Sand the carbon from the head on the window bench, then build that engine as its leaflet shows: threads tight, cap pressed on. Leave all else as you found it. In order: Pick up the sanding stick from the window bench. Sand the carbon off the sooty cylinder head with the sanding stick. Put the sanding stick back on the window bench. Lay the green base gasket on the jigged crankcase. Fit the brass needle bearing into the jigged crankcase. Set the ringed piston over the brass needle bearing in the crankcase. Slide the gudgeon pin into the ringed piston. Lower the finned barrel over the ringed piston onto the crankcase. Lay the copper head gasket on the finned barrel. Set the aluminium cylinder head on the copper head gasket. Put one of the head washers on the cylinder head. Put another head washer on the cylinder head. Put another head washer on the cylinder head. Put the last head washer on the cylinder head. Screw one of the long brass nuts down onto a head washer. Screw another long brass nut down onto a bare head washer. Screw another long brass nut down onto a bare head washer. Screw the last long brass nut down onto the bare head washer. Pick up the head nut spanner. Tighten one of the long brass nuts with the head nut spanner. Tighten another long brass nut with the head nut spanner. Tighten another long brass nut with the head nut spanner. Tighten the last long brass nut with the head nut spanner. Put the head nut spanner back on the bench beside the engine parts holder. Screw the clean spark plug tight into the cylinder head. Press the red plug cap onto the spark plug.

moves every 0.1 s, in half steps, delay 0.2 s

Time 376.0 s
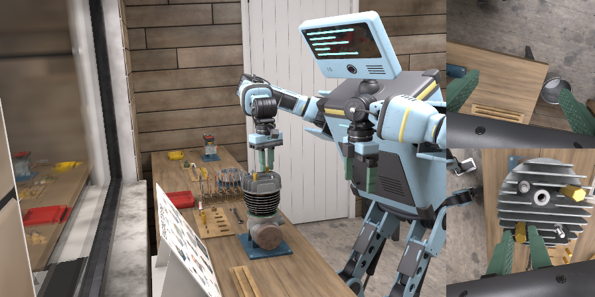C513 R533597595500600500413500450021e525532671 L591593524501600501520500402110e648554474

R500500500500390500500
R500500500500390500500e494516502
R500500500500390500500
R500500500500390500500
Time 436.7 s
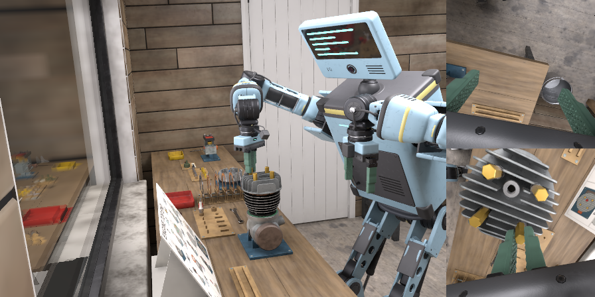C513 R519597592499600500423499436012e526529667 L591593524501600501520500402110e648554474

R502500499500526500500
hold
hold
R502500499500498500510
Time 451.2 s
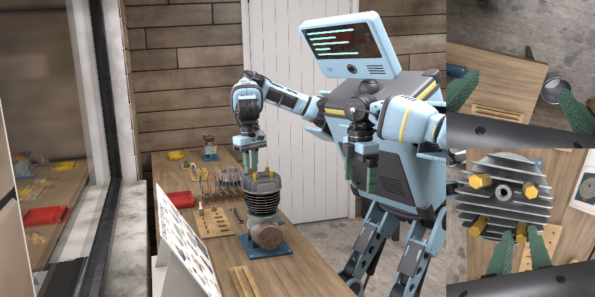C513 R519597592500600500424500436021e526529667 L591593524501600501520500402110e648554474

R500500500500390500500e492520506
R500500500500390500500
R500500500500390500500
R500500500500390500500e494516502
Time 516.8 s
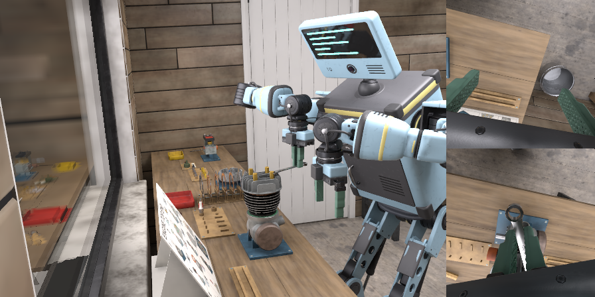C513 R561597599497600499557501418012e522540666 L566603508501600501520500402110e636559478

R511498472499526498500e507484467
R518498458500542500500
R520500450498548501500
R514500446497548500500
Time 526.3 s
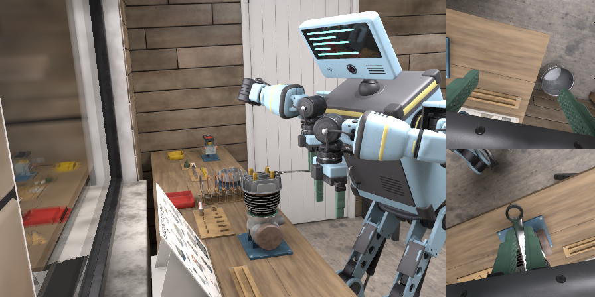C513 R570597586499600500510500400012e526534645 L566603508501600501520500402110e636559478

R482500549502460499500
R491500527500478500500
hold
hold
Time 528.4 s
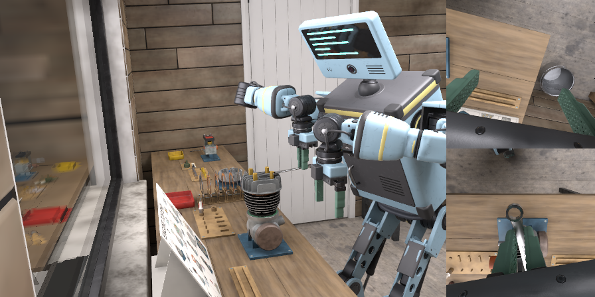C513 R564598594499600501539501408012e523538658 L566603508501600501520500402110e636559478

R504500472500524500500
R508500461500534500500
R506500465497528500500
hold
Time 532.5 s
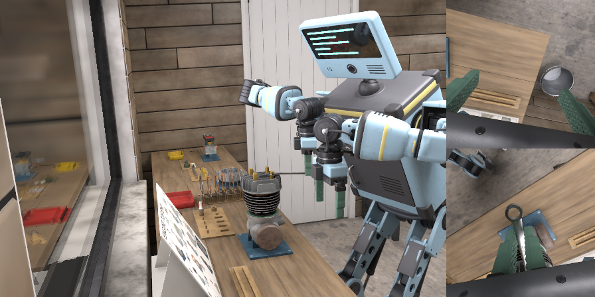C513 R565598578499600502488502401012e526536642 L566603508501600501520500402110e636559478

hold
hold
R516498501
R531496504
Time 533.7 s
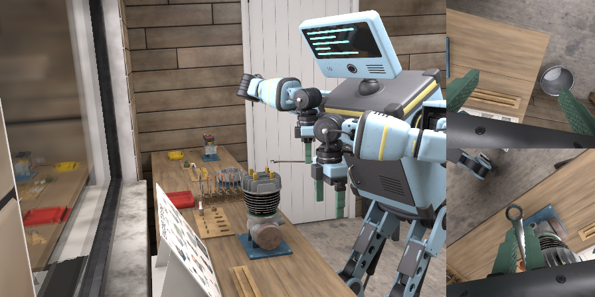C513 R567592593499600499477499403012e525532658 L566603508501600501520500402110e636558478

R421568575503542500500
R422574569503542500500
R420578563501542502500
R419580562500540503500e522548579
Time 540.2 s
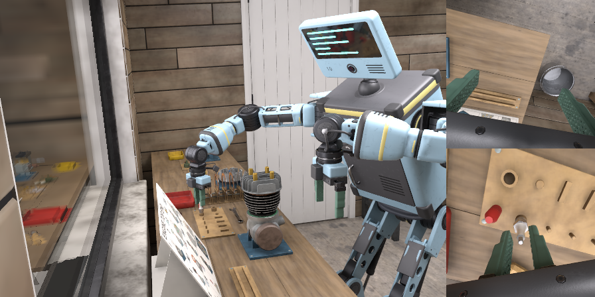C513 R467649657500600500565500424024e526567698 L566603508501600501520500402110e636558478

hold
hold
hold
hold
hold
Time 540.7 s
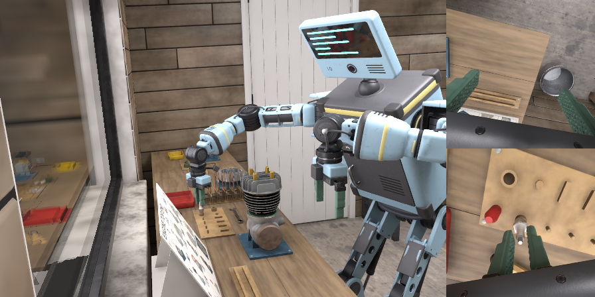C513 R467649657500600500565500424012e526567698 L566603508501600501520500402110e636558478

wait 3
R502468499500498500500
R505438494500490500500
R521424471500458500500e505466514
R540422447499424498500e502466506
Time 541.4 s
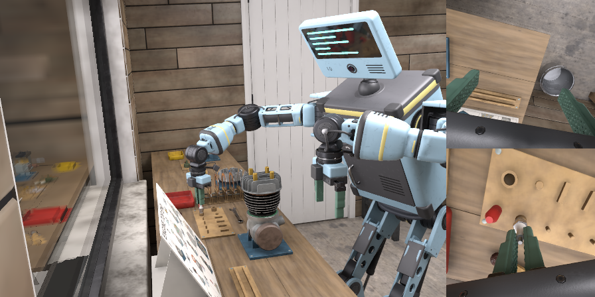C513 R467647657500600500565500424010e526566699 L566603508501600501520500402110e636559478

R550418434499404498500e502468503
R552412430499394498500e500468497
R555412430500390497500e496466488
R555408428499386498500e494468482
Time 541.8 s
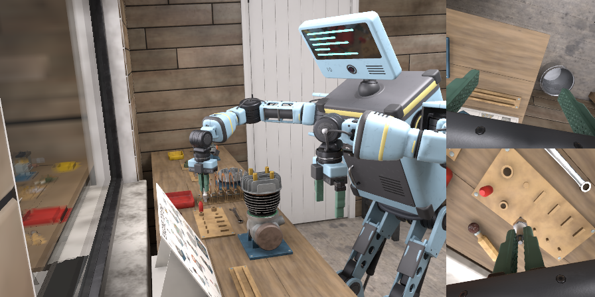C513 R475629647499600500594500465010e528559701 L566603508501600501520500402110e636559478

R555410428499386498500e493466475
R555412428499388498500e490468467
R555412428500388500500e490466460
R555414428500388500500e490462454
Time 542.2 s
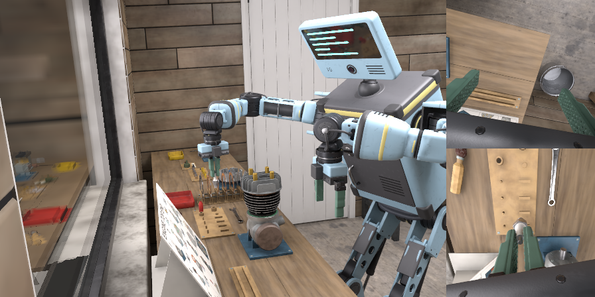C513 R487609631500600500587500549010e527552698 L566603508501600501520500402110e636559478

R557416426499388498500e490464447
R559416422499386498500e492462443
R562424420499388498500e493464435
R563430417499388498500e494468426
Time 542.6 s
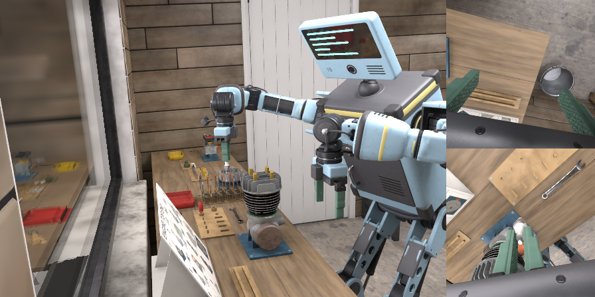C513 R500590616500600500520500598010e525544688 L566603508501600501520500402110e636559478

R569442412499386498500e497472420
R571460411499390498500e499480416
R567492416499396498500e498496421
R555520428497408500500e497508434
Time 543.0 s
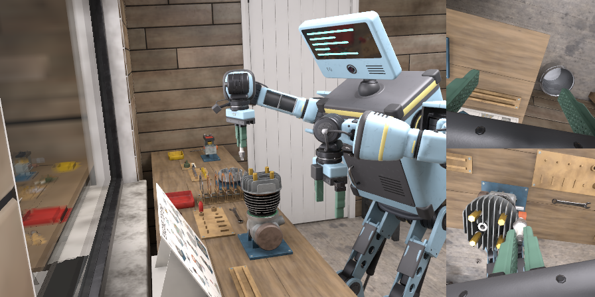C513 R515575597500600500439500579010e523536672 L566603508501600501520500402110e636559478

R536534452497436500500e496516455
R521538474500464500500
R510524490500484500500
R502508499
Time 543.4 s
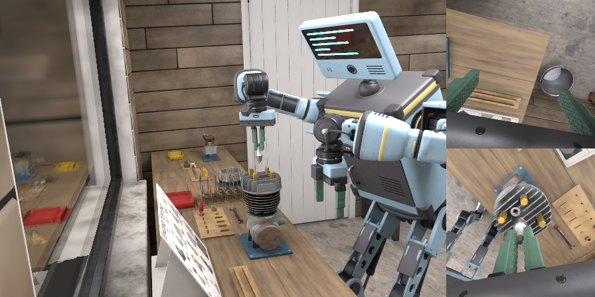C513 R527577582500600500403500524010e523537658 L566603508501600501520500402110e636559478

hold
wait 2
R500500500
R501510502497496500500
R504526505497492500500
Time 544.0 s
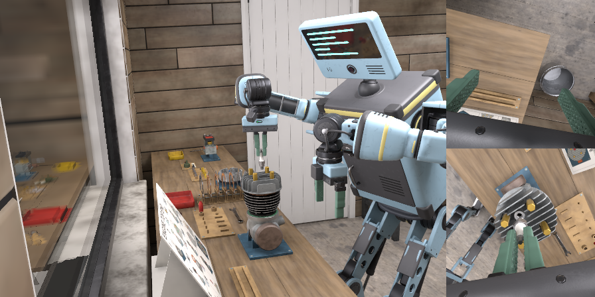C513 R528580581500600500401500517010e522539656 L566603508501600501520500402110e636559478

R505536506500488500500
R506540505500488500500
R505530504500490500500
hold
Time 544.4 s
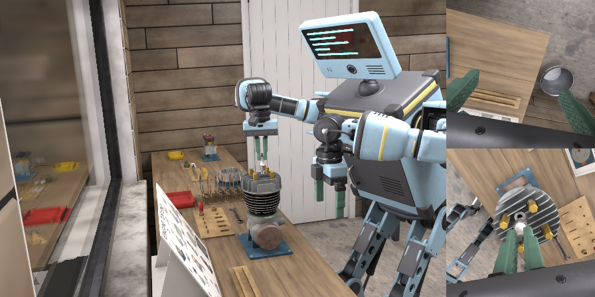C513 R528585582500600499401501511010e522542658 L566603508501600501520500402110e636559478

hold
hold
R500500500
hold
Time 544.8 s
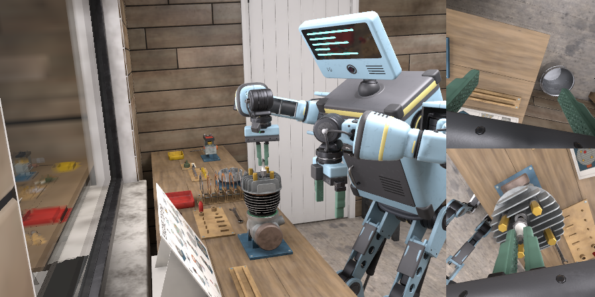C513 R529589582500600499400501507010e521544658 L566603508501600501520500402110e636559478

R501502502
R501504502498500501500
R500506503
R500508503
R500508500
R502508499
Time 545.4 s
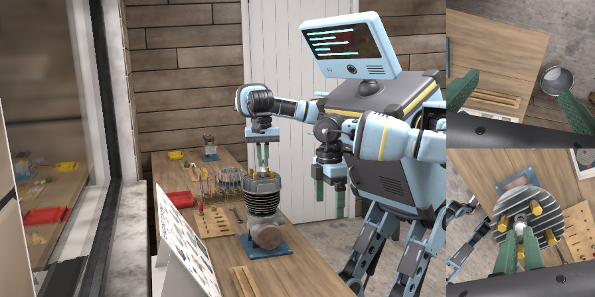C513 R529590583500600499400500507010e521545659 L566603508501600501520500402110e636559478

hold
R500506500499500498500
hold
hold
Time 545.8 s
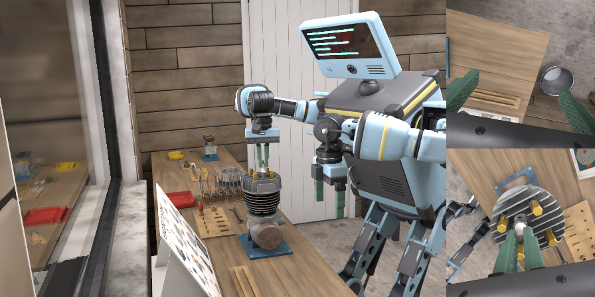C513 R529590583500600499400500507010e521545659 L566603508501600501520500402110e636559478

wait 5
R502504499
hold
R500504497
hold
R499504498
R497504500
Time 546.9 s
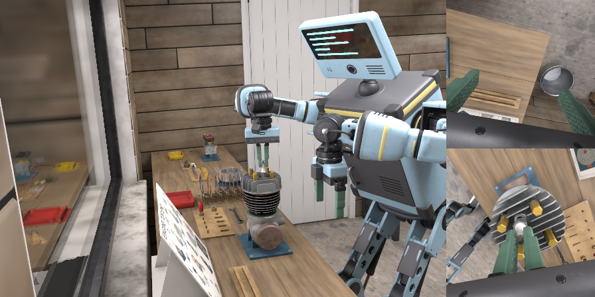C513 R529590582500600498400500507010e521545659 L566603508501600501520500402110e636559478

R498504501
R498504504
hold
R501506504
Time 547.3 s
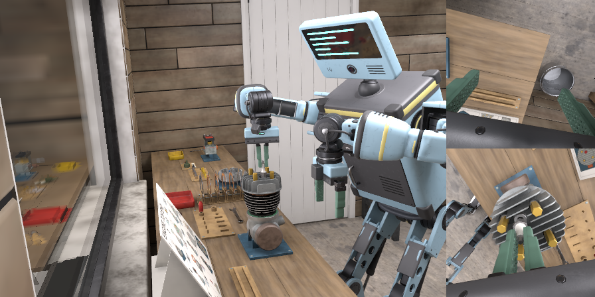C513 R529590582501600498400501507010e521545659 L566603508501600501520500402110e636559478

hold
R504504505
hold
R503504500
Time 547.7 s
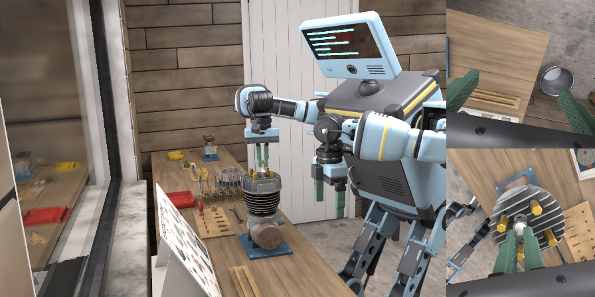C513 R529590583500600497400500507010e520545660 L566603508501600501520500402110e636559478

R503506498
R504504495
hold
R501504494
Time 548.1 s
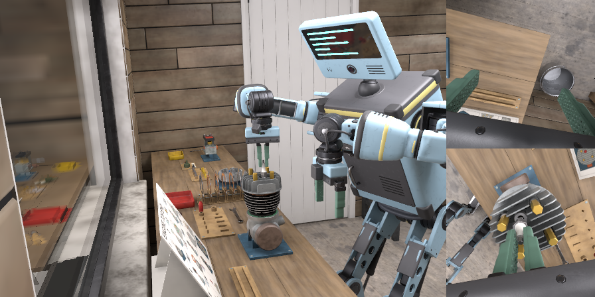C513 R529590583500600498400500507010e521545660 L566603508501600501520500402110e636559478

hold
R498504497
hold
R496504498
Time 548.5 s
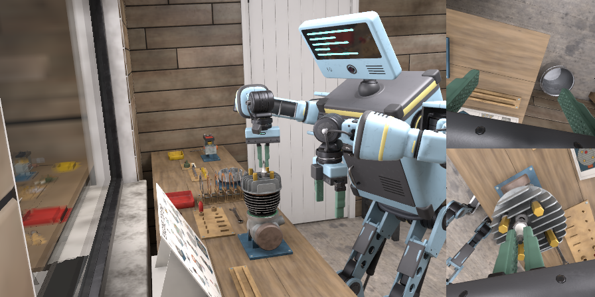C513 R530590582500600498400500507010e521545659 L566603508501600501520500402110e636559478

R494504499
R494504502
R497504502
R500502500
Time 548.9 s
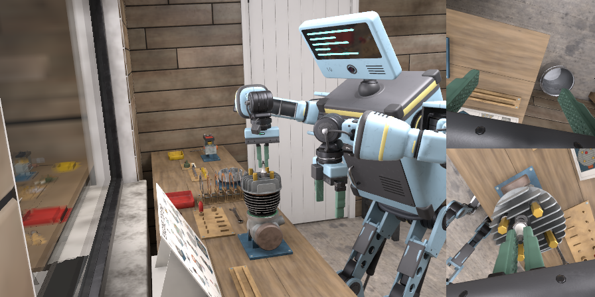C513 R529590582501600498400501507010e521546659 L566603508501600501520500402110e636559478

hold
R500502500500500500500
R500504500
R500504500499500498500
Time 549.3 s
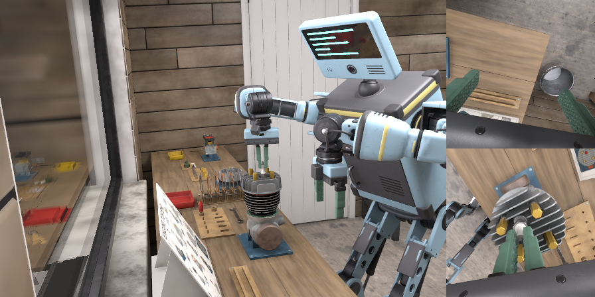C513 R529591582500600498400501507010e520546659 L566603508501600501520500402110e636559478

R500504500
R500504500
R502504499
R502504499
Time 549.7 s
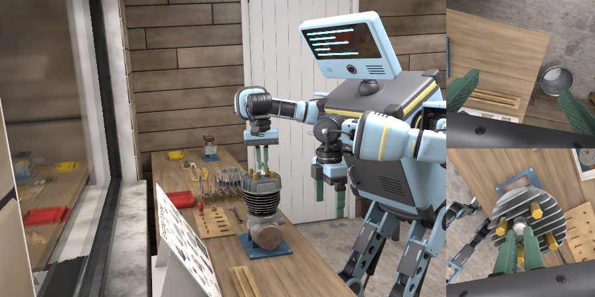C513 R529592582501600498400501507010e520547660 L566603508501600501520500402110e636559478

R500506500
hold
R499508498
hold
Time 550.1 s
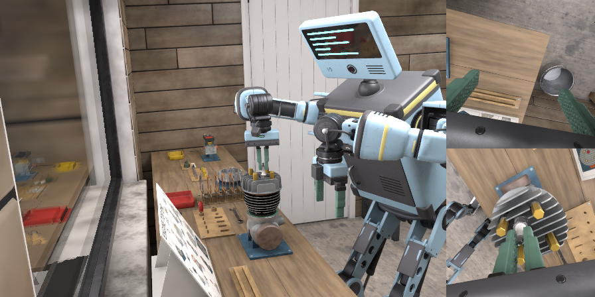C513 R529593582501600498400501507010e520547660 L567603508501600501520500402110e636559478

R500506500
R500506500500500500500
R500504500
hold
R500500500
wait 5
R500500500500508500500
R500500500500548500500
R500500500500588500500e503488500
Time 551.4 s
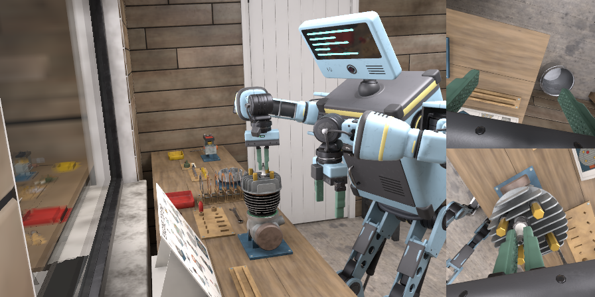C513 R529593582500600498400501508010e520547660 L566603508501600501520500402110e636559478

R500500500500606500500
R500500500500612500500e504482502
R500500500500614500500
R498500501500616500500e504484499
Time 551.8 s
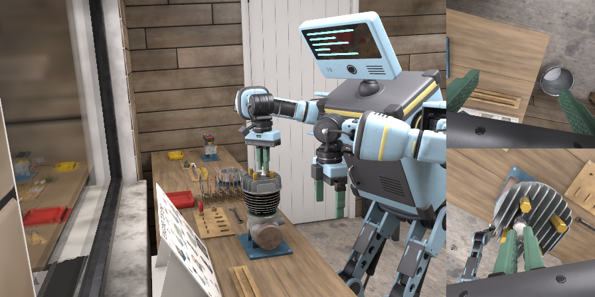C513 R529593582499600498426501567010e521545660 L566603508501600501520500402110e636559478

R498500501499618498500
R498500501500618500500e506480498
R498500501500618500500
R498500501500616500500e506480498
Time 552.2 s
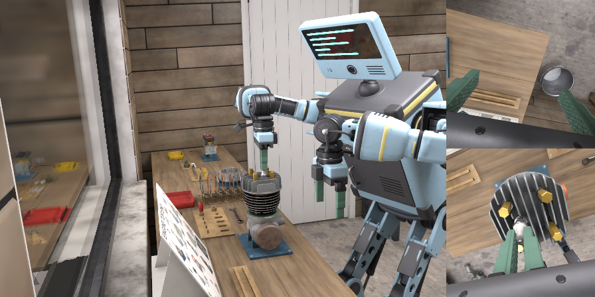C513 R529593582498600499505501600010e521542659 L566603508501600501520500402110e636559478

R498500501500616500500
R500500503500618500500e506482495
R500500503500618500500e509476498
R500500503500616500500
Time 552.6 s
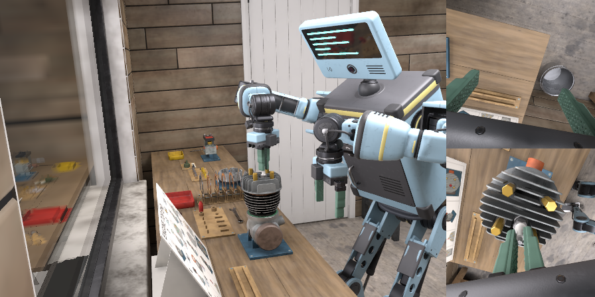C513 R529593582498600501581502559010e523538658 L566603508501600501520500402110e636559478

R500500503500616500500e508480497
R500500503500618500500
R501500502500618500500e509480498
R501500502502618499500
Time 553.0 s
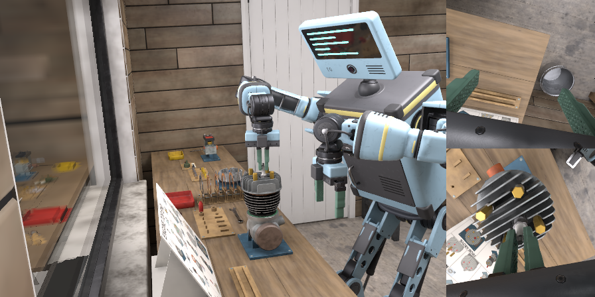C513 R529593582499600501597501475010e524533658 L566603508501600501520500402110e636559478

R501500502502618499500e512476499
R501500502500616500500
R501500502500616500500e513474500
R501500502502616499500
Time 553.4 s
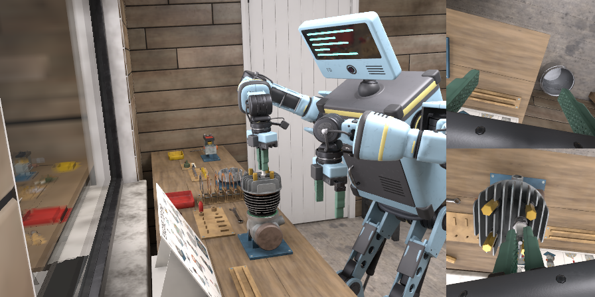C513 R529593582501600501540500409010e526529658 L566603508501600501520500402110e636559478

R501500502502616499500e516470498
R501500502502616499500
R501500502502618499500
R500500500502614499500e521468494
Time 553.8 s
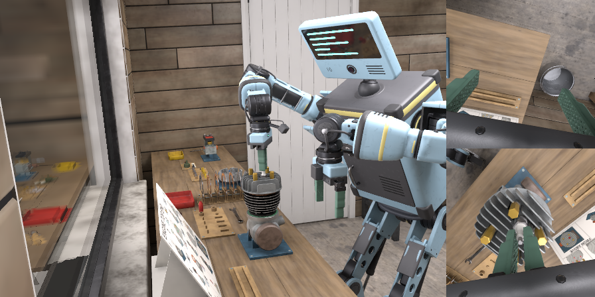C513 R529593582502600499455500411010e529523658 L566603508501600501520500402110e636559478

R500500500502578499500
R500500500503530500500
hold
hold
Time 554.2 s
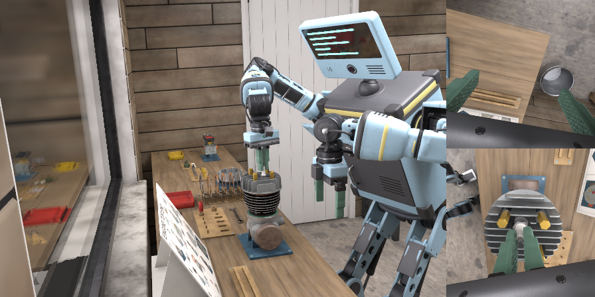C513 R529593582502600498409501459010e533517657 L566603508501600501520500402110e636559478

R500500500500500500510
R500500500500500500509
hold
hold
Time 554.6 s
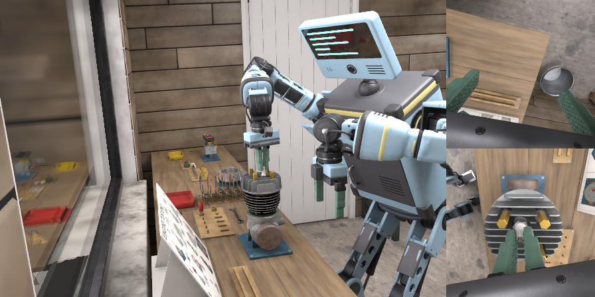C513 R529593582501600498409500460018e533517657 L566603508501600501520500402110e636559478

R500500500500498500500
R500500500500462500500e480528507
R500500500501416502500
R498502501501392502500
R500500500500386503500
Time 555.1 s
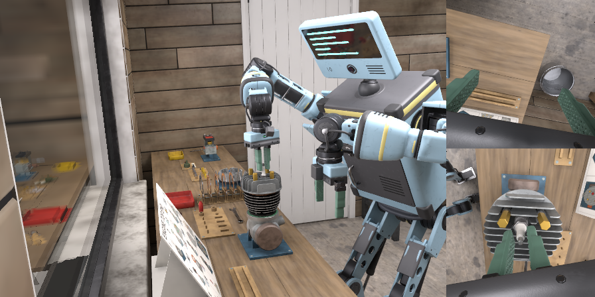C513 R529593582501600499414500449019e532519657 L567603508501600501520500402110e636559478

R502500499500386503500e488524504
R500500500500386503500
R500500500500386500500e490522503
R500500500500386500500
